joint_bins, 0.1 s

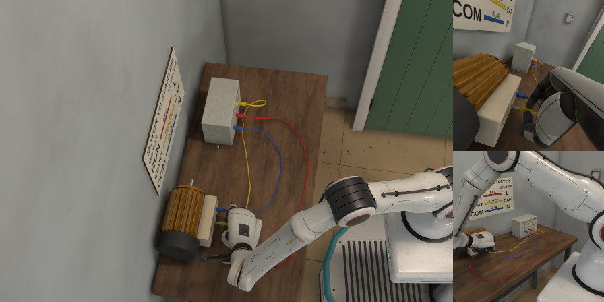R joints -19 52 91 144 -83 10, 674 -23 50, 29 -33 -90, -23 -94 27, 0, tips 24 51 154, 26 78 157, 10 63 91, -14 60 81, -31 59 74. Torso joints 575. Base. Camera 550 620 1848, 6 -45 -89, -100 -2 -6

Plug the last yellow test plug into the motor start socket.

128 129 126 128 128 127 0 128 128 128 128 128 128 128 128 128 128 128 128 128 128 128 128 128 128 128
